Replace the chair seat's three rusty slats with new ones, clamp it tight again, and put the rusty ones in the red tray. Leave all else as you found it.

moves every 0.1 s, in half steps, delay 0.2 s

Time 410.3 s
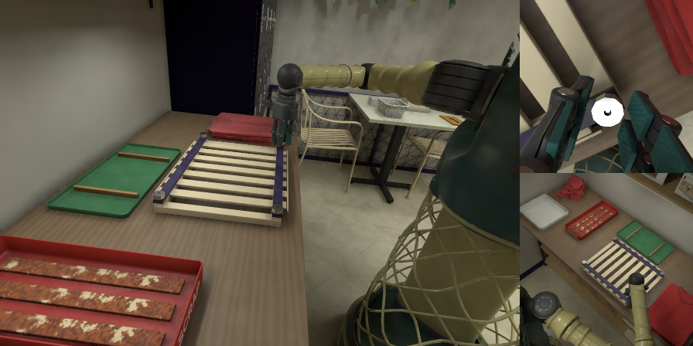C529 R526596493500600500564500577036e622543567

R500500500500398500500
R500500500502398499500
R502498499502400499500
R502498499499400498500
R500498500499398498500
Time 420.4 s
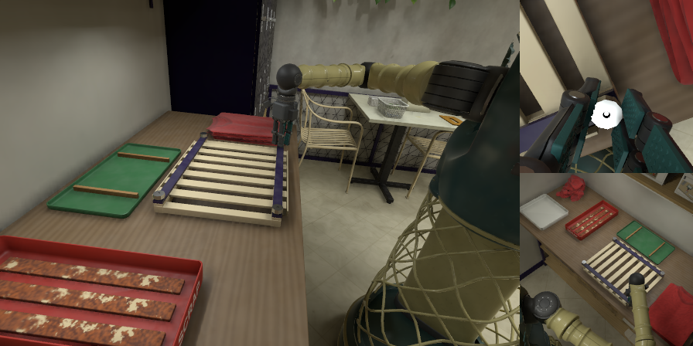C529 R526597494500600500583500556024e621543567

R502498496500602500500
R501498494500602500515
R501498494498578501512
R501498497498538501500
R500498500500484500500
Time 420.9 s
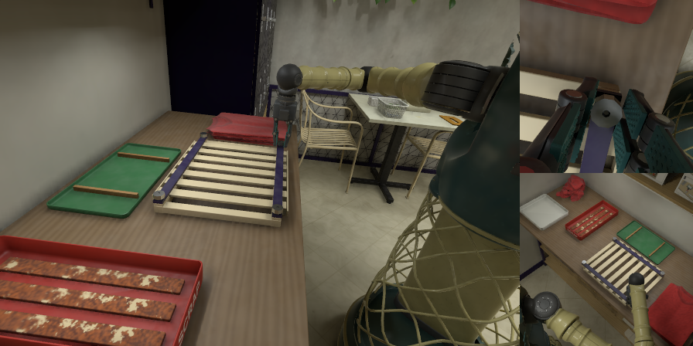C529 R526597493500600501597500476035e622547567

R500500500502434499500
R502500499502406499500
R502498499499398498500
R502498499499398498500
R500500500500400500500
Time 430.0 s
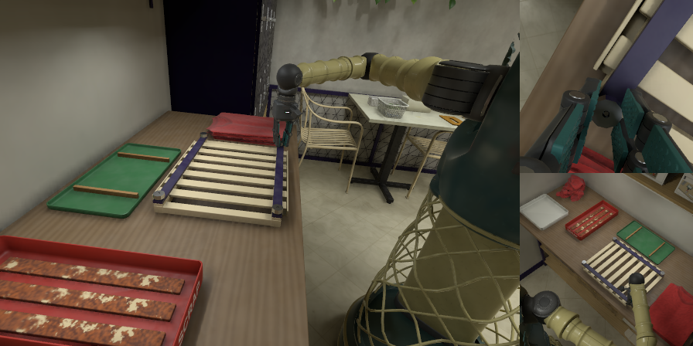C529 R526597493500600501400500498023e621534568

R501500497501604502500
R501498497501604502500
R501498497499596503500e502508499
R501498497499586503500
R501498497499578503500
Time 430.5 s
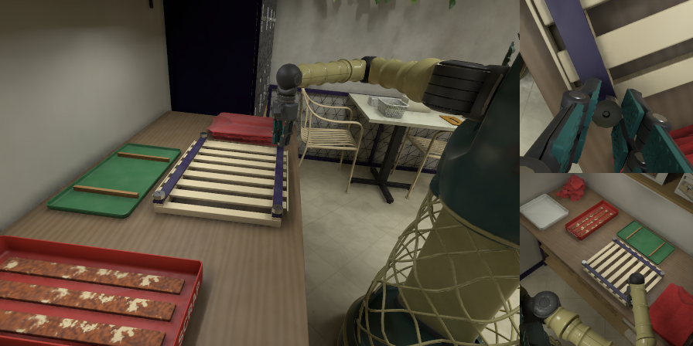C529 R526597493500600501440500580023e621537568

R501498497500576500500
R501498497500576500500
R502498496501576502500
R502498496501576502500
R501498497500576500500
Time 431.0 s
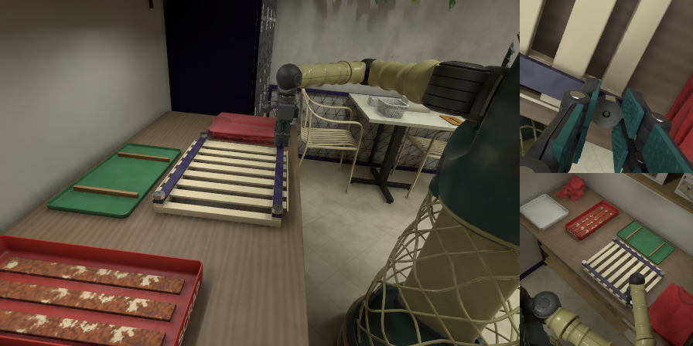C529 R526597494500600500501500600023e621539568

R501498497498576501500
R501500497498578501500
R501500497500564500500
R502498499500478500500
hold
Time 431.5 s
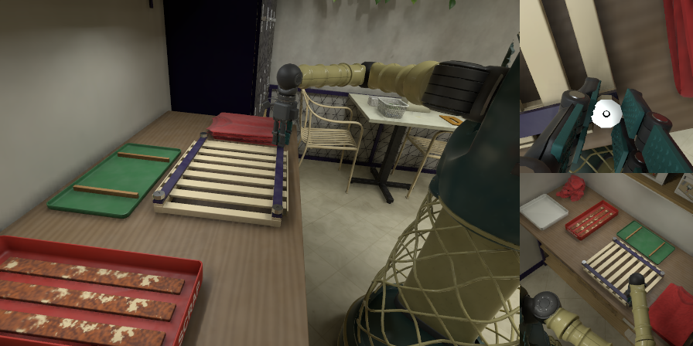C529 R526597494500600500568500573024e622543567

hold
hold
hold
R502498499500500500517
hold
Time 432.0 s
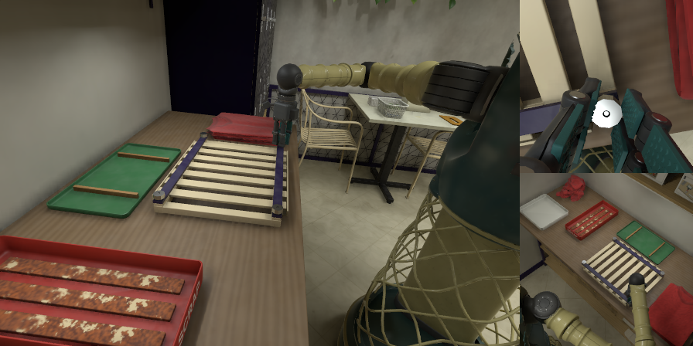C529 R526597494500600500556500583023e622542567

hold
R499498498
R499486498
R502470499500502500540
R502452499500502500540
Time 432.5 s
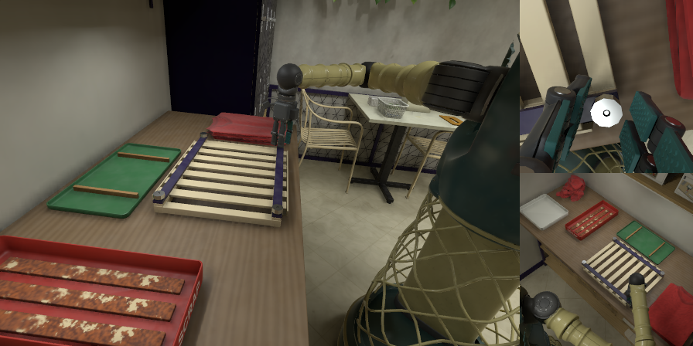C529 R526595493500600500556500583040e622542567

R503436498502500499540
R508418494502500499536
R515406490
R524406486
R531416481e494484502
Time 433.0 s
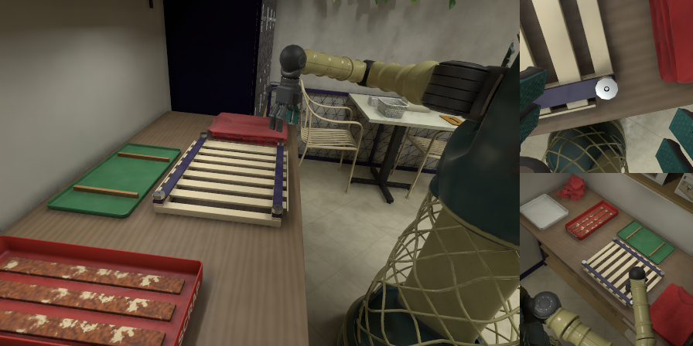C529 R528577492500600500557500582112e620540567

R529432483e501468504
R523452487e505454504
R514474493e507462503
Re503484501
hold
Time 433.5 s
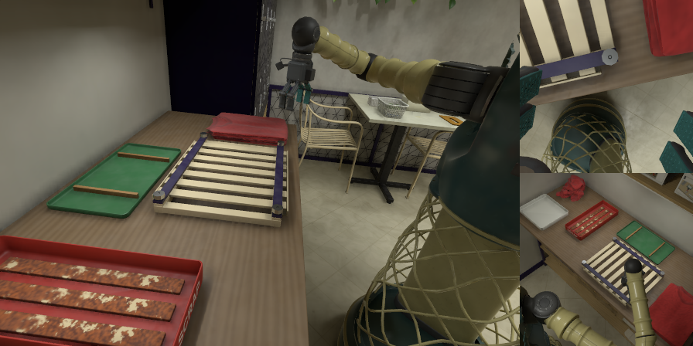C529 R534561489499600501557500582112e620534568

hold
hold
R502498499
hold
hold
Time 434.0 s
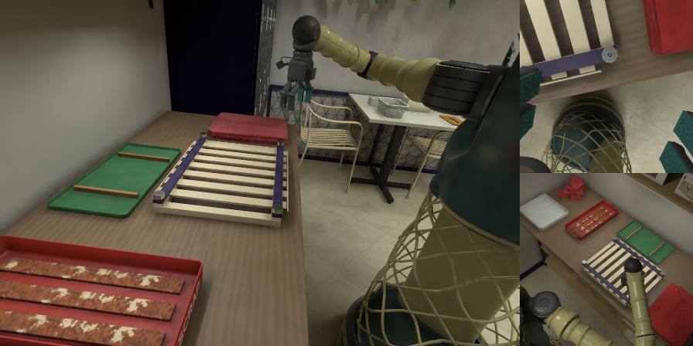C529 R534561489500600501557500582112e621532568

R502498499
hold
hold
hold
hold
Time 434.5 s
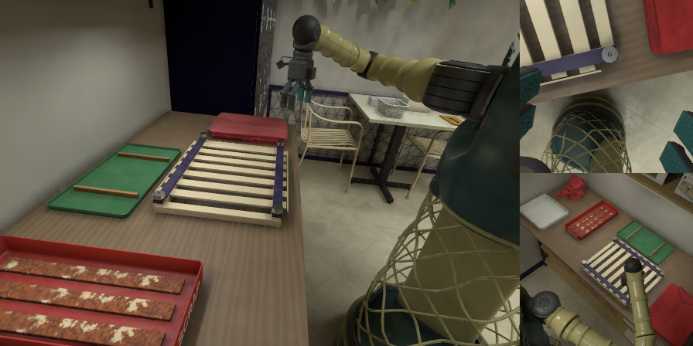C529 R534561489500600500557500582112e621532568

hold
hold
hold
hold
hold
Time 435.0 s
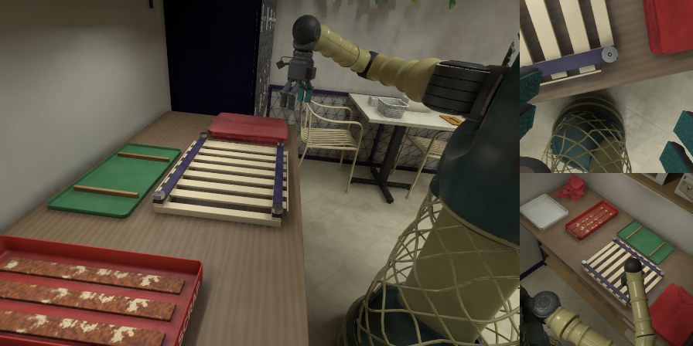C529 R534561489500600500557500582112e621532568

done
